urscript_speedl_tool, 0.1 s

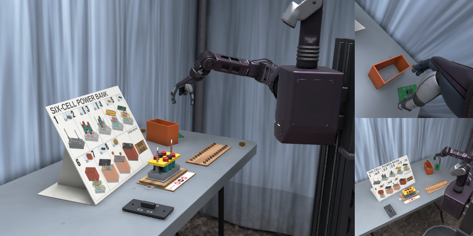R 33 333 1676, 1 100 0, -92 1 38, 67, tips 13 -1 105, 20 79 105, 6 79 105, -8 34 55, -18 32 50. Base. Camera 505, 1 23 97, 100 -3 0

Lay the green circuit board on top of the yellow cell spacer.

speedl(in_tool([-0.034, 0.034, -0.038, 0.00, 0.00, -0.35]), a=5)
rq_move(90)
set_thumb([-0.009, 0.110, 0.000])
set_index([0.000, -0.121, 0.000])
set_middle([0.000, -0.120, 0.000])
set_ring([0.000, 0.000, 0.000])
set_little([0.000, 0.000, 0.000])
set_base([0.000, 0.000, 0.00])
